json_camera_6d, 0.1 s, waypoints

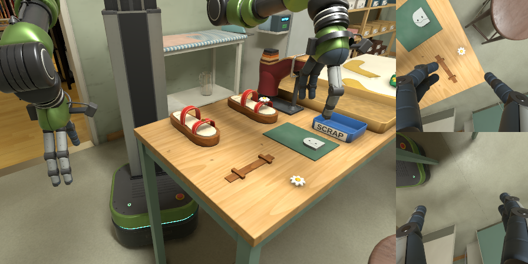R -290 57 581, 1 87 50, 21 49 -85, 126, tips 0 -75 146, 12 74 147, -12 74 147. L 257 -66 559, 2 87 50, 4 50 -87, 81, tips 0 49 146, 12 -49 146, -12 -49 146. Base. Camera 455, -1 -87 -50
{"right": {"position": [-0.290, 0.057, 0.581], "rotation": [0.978, -0.114, 0.175, 0.209, 0.485, -0.849], "gripper": 0.126, "thumb": [0.000, -0.075, 0.146], "index": [0.012, 0.074, 0.147], "middle": [-0.012, 0.074, 0.147]}, "left": {"position": [0.257, -0.066, 0.559], "rotation": [0.999, -0.032, 0.023, 0.036, 0.500, -0.865], "gripper": 0.081, "thumb": [0.000, 0.049, 0.146], "index": [0.012, -0.049, 0.146], "middle": [-0.012, -0.049, 0.146]}, "base": [0.000, 0.000, 0.000]}

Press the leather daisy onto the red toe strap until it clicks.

{"right": {"position": [-0.290, 0.100, 0.606], "rotation": [0.978, -0.115, 0.175, 0.209, 0.486, -0.849], "gripper": 0.126, "thumb": [0.000, -0.075, 0.146], "index": [0.012, 0.074, 0.147], "middle": [-0.012, 0.074, 0.147]}, "left": {"position": [0.258, -0.023, 0.584], "rotation": [1.000, -0.024, 0.009, 0.020, 0.500, -0.866], "gripper": 0.081, "thumb": [0.000, 0.050, 0.145], "index": [0.012, -0.048, 0.146], "middle": [-0.012, -0.048, 0.146]}, "base": [0.001, 0.000, -0.001]}
